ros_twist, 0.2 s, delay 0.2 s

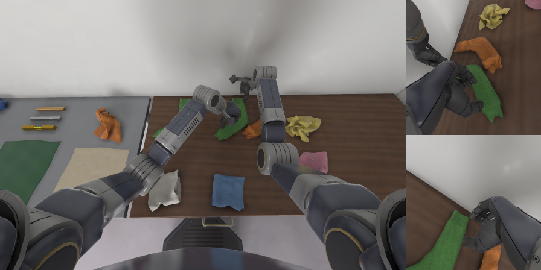R 711 -203 883, 0 0 -100, 100 0 0, 40, tips 15 19 124, 21 74 126, 4 74 125, -12 75 121, -27 77 109. L 538 -115 883, 0 0 -100, -56 83 0, 40, tips 15 -19 124, 21 -75 125, 4 -75 125, -13 -75 122, -28 -77 109. Base. Head 0 57. Camera 104 -1 1470, 54 0 -84, 0 -100 0

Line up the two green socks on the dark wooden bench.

right_twist: {linear: {x: 0.001, y: 0.008, z: -0.023}, angular: {x: 0.00, y: 0.00, z: 0.02}}
right_gripper: {position: 0.040}
right_thumb: {thumb_x: 0.000, thumb_y: 0.000, thumb_z: 0.000}
right_index: {index_x: 0.000, index_y: 0.000, index_z: 0.000}
right_middle: {middle_x: 0.000, middle_y: 0.000, middle_z: 0.000}
right_ring: {ring_x: 0.000, ring_y: 0.000, ring_z: 0.000}
right_little: {little_x: 0.000, little_y: 0.000, little_z: 0.000}
left_twist: {linear: {x: -0.005, y: 0.011, z: -0.026}, angular: {x: 0.00, y: 0.01, z: 0.04}}
left_gripper: {position: 0.040}
left_thumb: {thumb_x: 0.000, thumb_y: 0.000, thumb_z: 0.000}
left_index: {index_x: 0.000, index_y: 0.000, index_z: 0.000}
left_middle: {middle_x: 0.000, middle_y: 0.000, middle_z: 0.000}
left_ring: {ring_x: 0.000, ring_y: 0.000, ring_z: 0.000}
left_little: {little_x: 0.000, little_y: 0.000, little_z: 0.000}
cmd_vel: {linear: {x: 0.000, y: 0.000}, angular: {z: 0.00}}
head: {pan: 0.00, tilt: 0.00}
